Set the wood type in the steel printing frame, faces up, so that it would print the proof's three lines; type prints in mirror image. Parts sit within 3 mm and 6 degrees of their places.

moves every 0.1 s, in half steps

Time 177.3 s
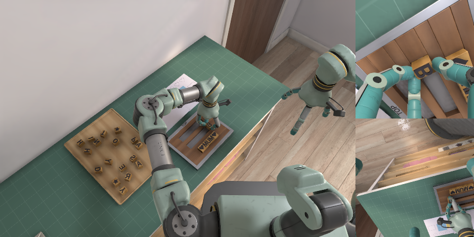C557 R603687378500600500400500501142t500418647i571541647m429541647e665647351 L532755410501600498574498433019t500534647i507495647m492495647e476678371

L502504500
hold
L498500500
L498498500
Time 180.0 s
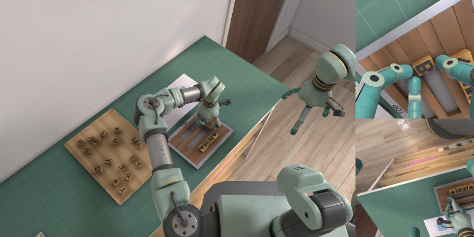C557 R603687378500600500400500501142t500418647i571541647m429541647e665647351 L531754411500600499574499433026t500540647i510494646m490494647e476678371

L498456498
L487456495500496500500
L469460493500492500500
L437470489500484500500
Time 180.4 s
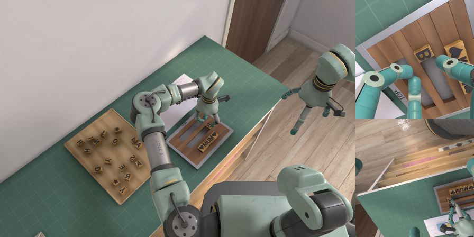C557 R603687378500600500400500501142t500418647i571541647m429541647e665647351 L529747410500600499576499435026t500540647i510494646m490494647e474673370

L405482484500476500500
L372492477500468500500
L348496474500462500500
L334496471500458500500
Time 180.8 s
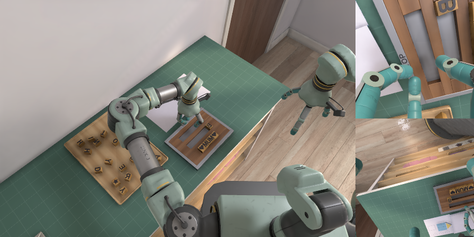C557 R603687378500600500400500501142t500418647i571541647m429541647e665647351 L507746407500600499587499451026t500540647i510494646m490494647e458671363

L330498471500456502500
L330498471500456502500
L330498471500456502500
L330496471500456500500
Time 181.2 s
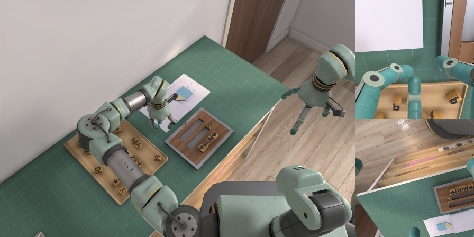C557 R603687378500600500400500501142t500418647i571541647m429541647e665647351 L477746402500600499597499475026t500540647i510494646m490494647e439671348

L330496471500456500500
L332496471500456502500
L332498471500456502500
L332498471500456502500
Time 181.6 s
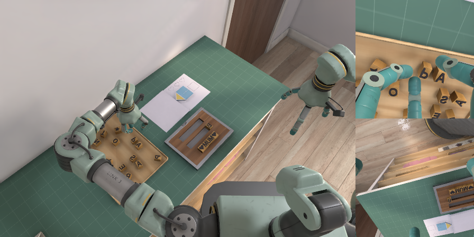C557 R603687378500600500400500501142t500418647i571541647m429541647e665647351 L448746397501600499600499502026t500540647i510494646m490494647e426672333

L332500471502456502500
L336504472502456502500
L342506473502458502500
L356508474500464502500
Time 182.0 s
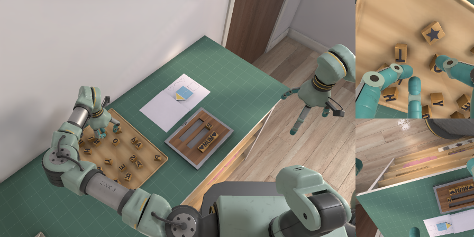C557 R603687378500600500400500501142t500418647i571541647m429541647e665647351 L419747393500600500596500528026t500540647i510494646m490494647e421674324

L376508478500468502500
L406510482502476502500
L431508488502482502500
L461506492502488500500
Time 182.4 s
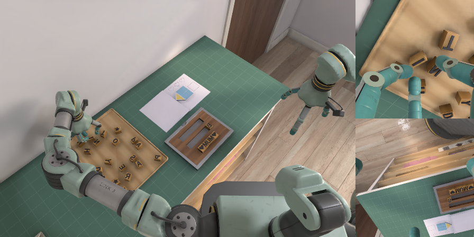C557 R603687378500600500400500501142t500418647i571541647m429541647e665647351 L403749390500600500591500541026t500540647i510494646m490494647e420675322

L479502494
hold
hold
L502496498500500502500
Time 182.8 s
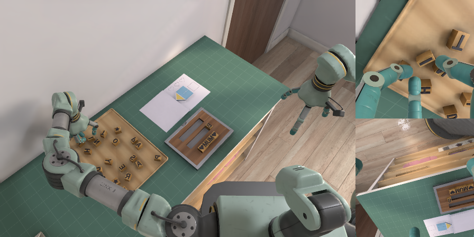C557 R603687378500600500400500501142t500418647i571541647m429541647e665647351 L401750389500600500590500543026t500540647i510494646m490494647e420676323

hold
hold
L505508497500498500500
L507518495
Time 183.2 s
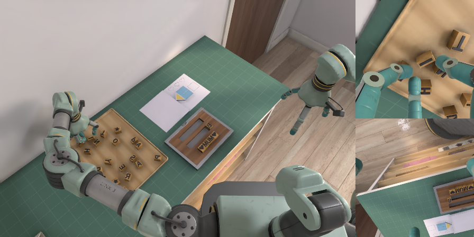C557 R603687378500600500400500501142t500418647i571541647m429541647e665647351 L401750390500600500590500543026t500540647i510494646m490494647e420676323

L507528495
L505526497
L502522498
L502514498
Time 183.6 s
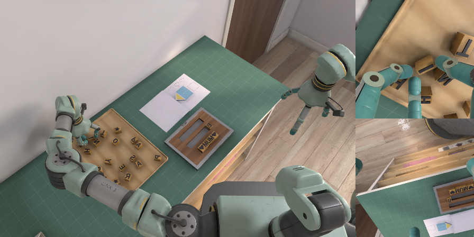C557 R603687378500600500400500501142t500418647i571541647m429541647e665647351 L401755389500600500590500544026t500540647i510494646m490494647e421678323

L503508496
hold
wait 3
L502496498
Lt500494500i497502500m503502500
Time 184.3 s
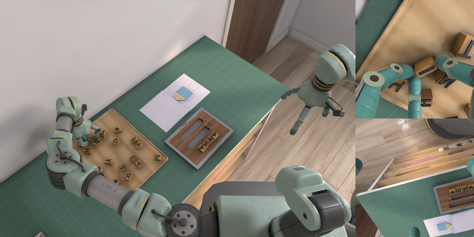C557 R603687378500600500400500501142t500418647i571541647m429541647e665647351 L401757389500600500590500544026t500540647i510494646m490494647e421679323

hold
hold
Lt500496500i498502500
Lt500495499i497503499m504503498
Lt500493498i496504499m505504498
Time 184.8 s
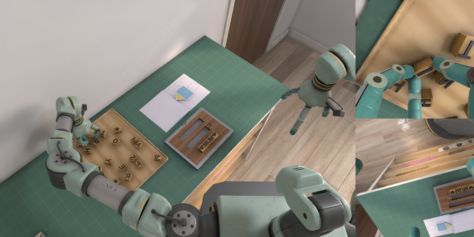C557 R603687378500600500400500501142t500418647i571541647m429541647e665647351 L401756389500600500590500544021t500536647i508495647m492495647e421679324

Lt500492498i496505498m505504497
Li496505497m505505497
Lt500491497
hold
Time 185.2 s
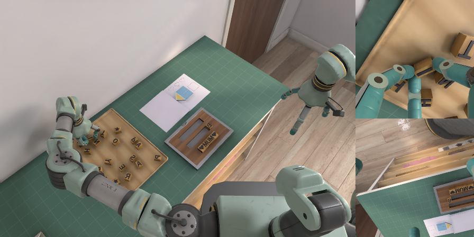C557 R603687378500600500400500501142t500418647i571541647m429541647e665647351 L401756389500600500590500544019t500535647i507495647m493495647e421679324

hold
hold
hold
L505494497
hold
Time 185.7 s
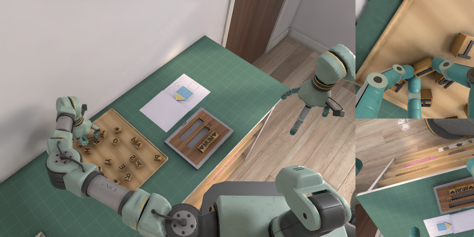C557 R603687378500600500400500501142t500418647i571541647m429541647e665647351 L402756389500600500590500544019t500534646i508495647m493495647e421679324

hold
L504496499
hold
hold
L503486496
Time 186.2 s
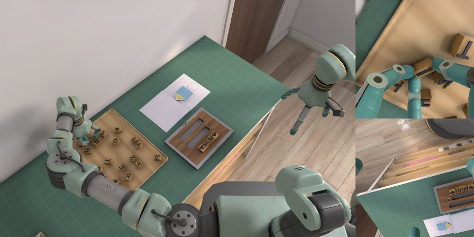C557 R603687378500600500400500501142t500418647i571541647m429541647e665647351 L402756390500600500590500544019t500534646i508495647m493495647e421679324

L503474496
L501460496
L503452496500498500500
L515452497500494500500
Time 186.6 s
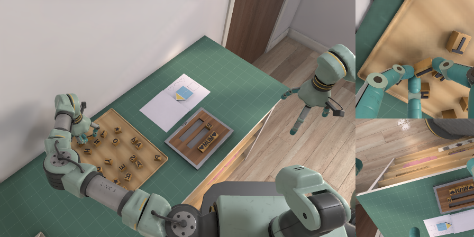C557 R603687378500600500400500501142t500418647i571541647m429541647e665647351 L402751389500600500590500544019t500534646i508495647m493495647e420677322

L535456501502486500500
L567468504502474502500
L599480506502460502500
L631488509502446502500
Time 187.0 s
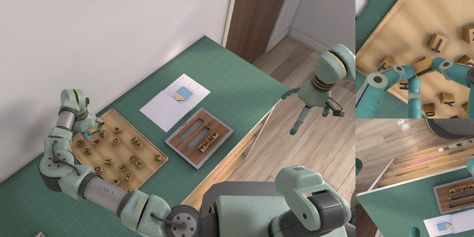C557 R603687378500600500400500501142t500418647i571541647m429541647e665647351 L411746390499600501583500555019t500534646i508495647m493495647e419674320

L655494510504436501500
L669496511504430501500e519500535
L675496512506428501500e524500550
L677496514506426501500e535500567
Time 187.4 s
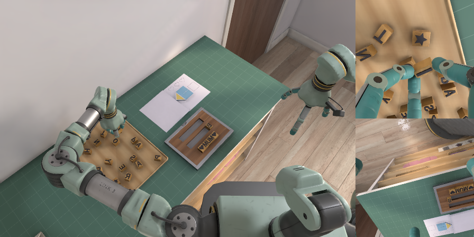C557 R603687378500600500400500501142t500418647i571541647m429541647e665647351 L438745393497600502556500583019t500534646i508495647m493495647e421674324

L677498513506426501500
L675498512506426499500
L675498512506426499500
L675496512507426497500
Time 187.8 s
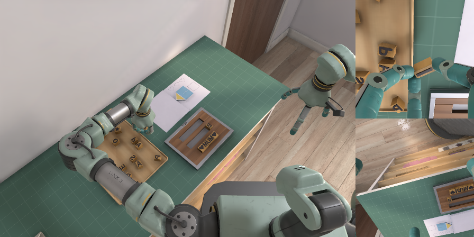C557 R603687378500600500400500501142t500418647i571541647m429541647e665647351 L468745396495600504516497599019t500534646i508495647m493495647e429676337

L677498513507426497500
L675498512507426497500
L675502512509426498500
L671504511509428498500
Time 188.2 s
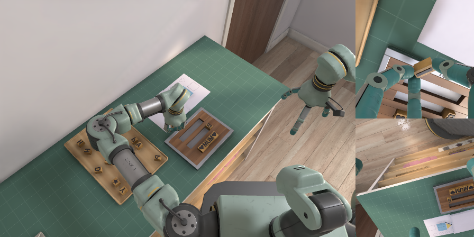C557 R603687378500600500400500501142t500418647i571541647m429541647e665647351 L498746399493600506472492596019t500534646i508495647m493495647e445680354

L665508510509430498500
L649510511507438497500
L629512509507446497500
L599510506507458497500
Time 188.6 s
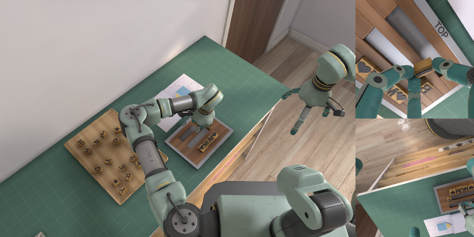C557 R603687378500600500400500501142t500418647i571541647m429541647e665647351 L525748401492599507438489578019t500534646i508495647m493495647e466685367

L571510503504468499500
L543506501502480498500
L522504501502490498500
L508502500
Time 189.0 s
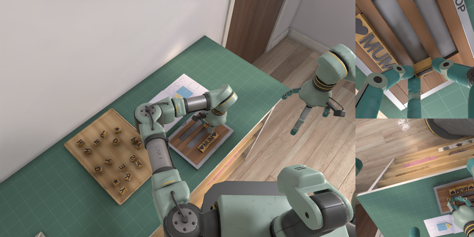C557 R603687378500600500400500501142t500418647i571541647m429541647e665647351 L535749402491599508427488568019t500534646i508495647m493495647e476687370

hold
L498498498500500500500
hold
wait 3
L496498497
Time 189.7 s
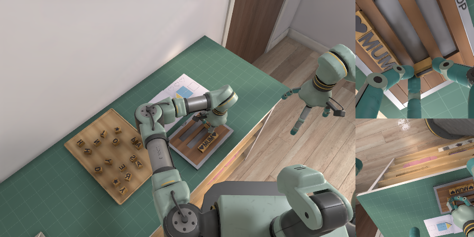C557 R603687378500600500400500501142t500418647i571541647m429541647e665647351 L536750402491599508427488567019t500534646i508495647m493495647e476688370

hold
hold
L496498497
hold
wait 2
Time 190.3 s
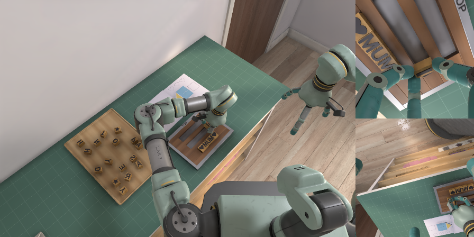C557 R603687378500600500400500501142t500418647i571541647m429541647e665647351 L535750402491599508427488567019t500534646i508495647m493495647e475688370

L498508498498496500500
L498518500498494502500
L498524500
L498520498
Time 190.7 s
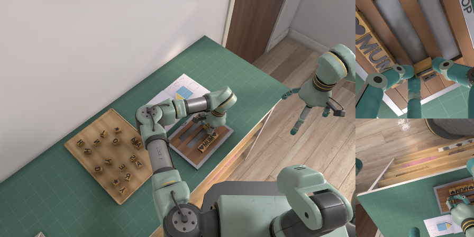C557 R603687378500600500400500501142t500418647i571541647m429541647e665647351 L535753402490599507425488566019t500534646i508495647m493495647e476689370

L501512496
L501504494498500498500
L498498498492500490500
L496498501485500483500
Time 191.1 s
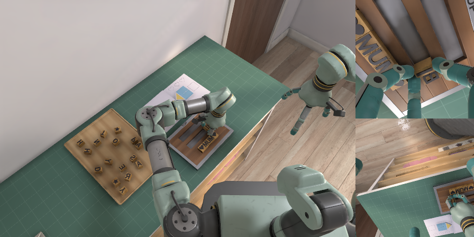C557 R603687378500600500400500501142t500418647i571541647m429541647e665647351 L535754402493600504425492566019t500534646i508495647m493495647e476691369

L493502505485500483500
L495506503
L500506502495500495500
L504504501
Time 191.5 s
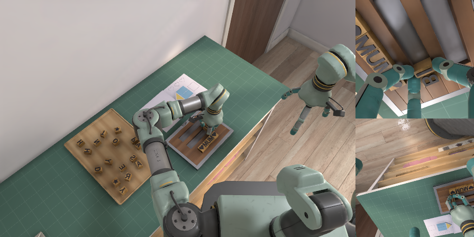C557 R603687378500600500400500501142t500418647i571541647m429541647e665647351 L535755403500600498425501566019t500534646i508495647m493495647e474693368

hold
hold
L501498496
hold
hold
